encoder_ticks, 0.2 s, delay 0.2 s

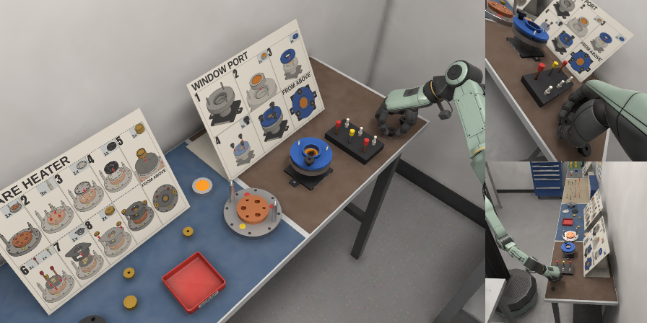R joints 29 31 72 32 -84 -60, 679 -203 907, -1 0 -100, 84 54 0, 16, tips 19 38 148, 31 71 149, 8 75 150, -13 51 68. Torso joints 716. Camera 90 686 1899, 55 -34 -76, -53 -85 0
2383,2398,2865,2414,1089,1369,16,19,38,148,31,71,149,8,75,150,-13,51,68,716

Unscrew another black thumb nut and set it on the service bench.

2381,2395,2864,2414,1094,1368,2,19,47,146,30,69,149,8,67,147,-13,51,68,716
